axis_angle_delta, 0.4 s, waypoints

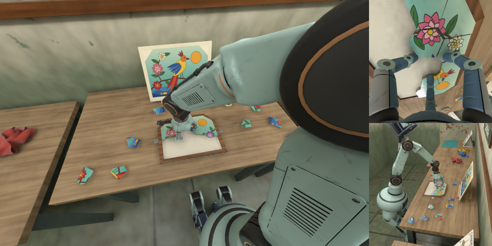R 373 143 31, 16 -10 -98, 82 -53 19, 59, tips 0 -37 146, 33 18 146, -33 19 146. Base. Head -10 55. Camera 50 197 561, 57 -10 -82, -17 -98 0

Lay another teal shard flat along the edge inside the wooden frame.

position: 0.3 0.4 0.0; rotation: 0.94 -0.14 0.32 0.1; thumb: 0.0 0.0 0.0; index: 0.0 0.0 0.0; middle: 0.0 0.0 0.0
head: 0.1 0.0
